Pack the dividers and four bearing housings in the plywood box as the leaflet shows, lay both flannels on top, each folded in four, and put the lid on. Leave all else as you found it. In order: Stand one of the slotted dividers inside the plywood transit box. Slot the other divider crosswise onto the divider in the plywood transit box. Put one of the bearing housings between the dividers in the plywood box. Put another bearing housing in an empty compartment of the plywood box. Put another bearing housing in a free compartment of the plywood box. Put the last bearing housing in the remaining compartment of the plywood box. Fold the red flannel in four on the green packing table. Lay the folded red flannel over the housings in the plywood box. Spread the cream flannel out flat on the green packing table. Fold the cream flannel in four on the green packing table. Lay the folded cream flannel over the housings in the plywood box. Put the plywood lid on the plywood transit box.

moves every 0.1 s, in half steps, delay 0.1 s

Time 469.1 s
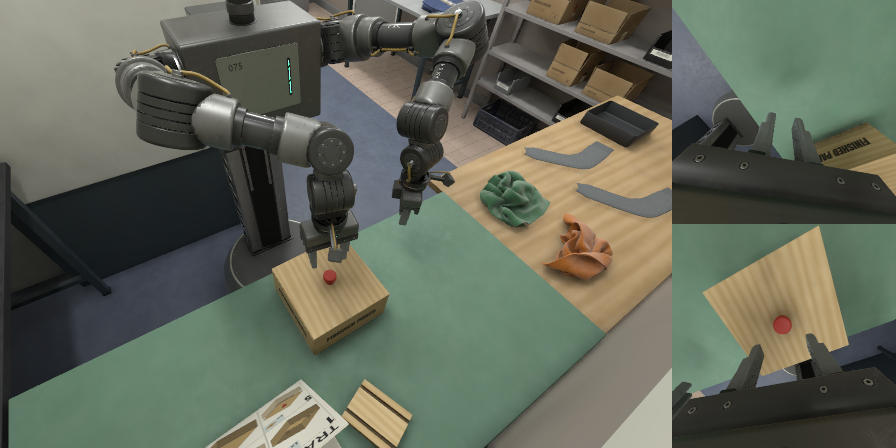C550 R504653353500600500406500465060e445566361 L555668397500600501483500401024e576569446

R490466513
R496486505
R499496502
hold
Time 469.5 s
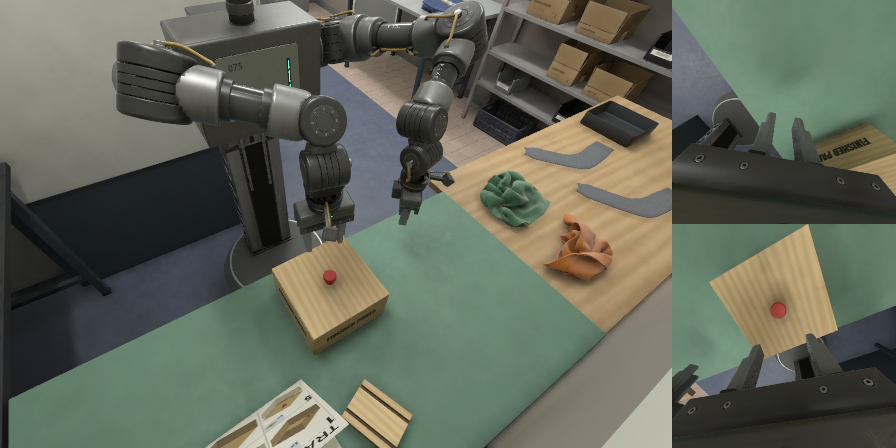C550 R502644356500600501406501465060e442559363 L555668397500600501483501401024e576569447

hold
hold
hold
hold
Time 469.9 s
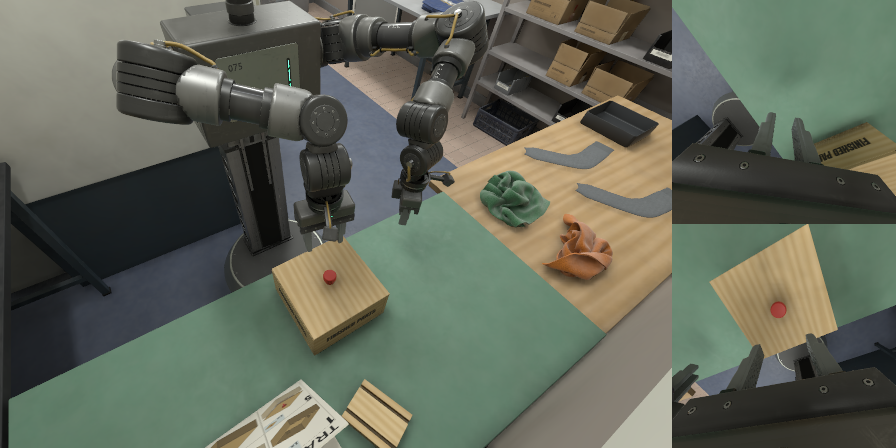C550 R502644356500600501406500465060e442559363 L555668397500600501483500401024e576569447

hold
hold
hold
hold
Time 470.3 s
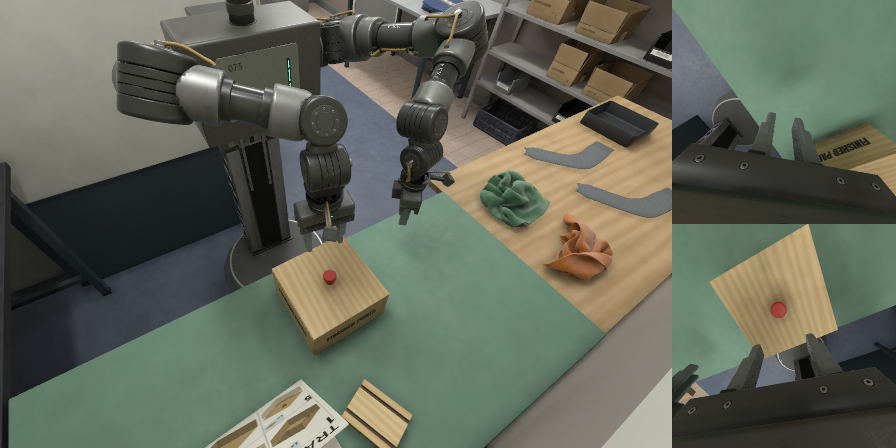C550 R502644356500600501406500465060e442559363 L555668397500600501483500401024e576569447

done
